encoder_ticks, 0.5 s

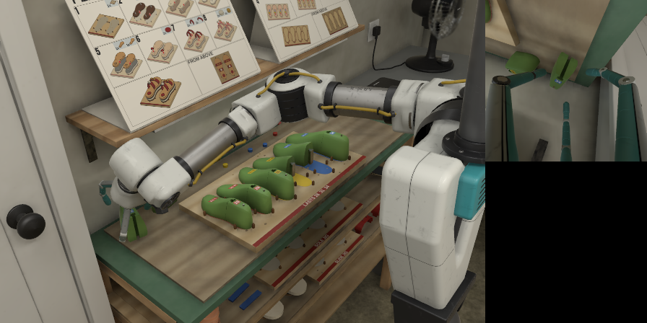R joints 90 -4 -103 83 52 -87 18, 691 161 93, 57 -15 -81, 27 96 0, 94, tips 0 -54 200, 46 26 200, -46 27 200. Torso joints 317. Base. Camera -148 606 785, 59 -61 -53, -74 -67 -5
3068,2003,879,2988,2643,1060,2252,94,0,-54,200,46,26,200,-46,27,200,317,0,0,2048

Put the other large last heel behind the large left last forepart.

3053,1997,867,2953,2632,1086,2239,94,0,-54,200,46,27,200,-46,27,200,317,0,0,2048
